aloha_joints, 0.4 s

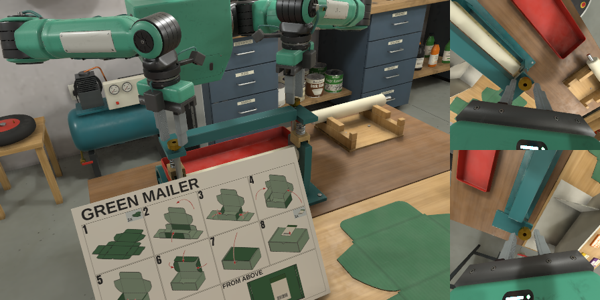R joints 107 32 -99 77 -76 93 99, 688 -198 1058, 0 0 -100, 82 58 0, 38. L joints 97 30 -81 89 96 -103 -84, 623 127 1056, 0 0 -100, -57 82 0, 38. Torso joints 580. Base. Camera 1369 -317 1420, -82 28 -51, 36 93 -8
[1.686, 0.521, -1.407, 1.560, 1.671, -1.793, -1.471, 0.35, 1.875, 0.555, -1.729, 1.349, -1.325, 1.626, 1.736, 0.35, 0.580, 0.000, 0.000, 0.000]

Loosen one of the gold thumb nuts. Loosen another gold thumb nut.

[1.685, 0.525, -1.422, 1.567, 1.667, -1.774, -2.309, 0.35, 1.904, 0.552, -1.797, 1.355, -1.289, 1.583, 2.569, 0.35, 0.581, 0.000, 0.000, 0.000]
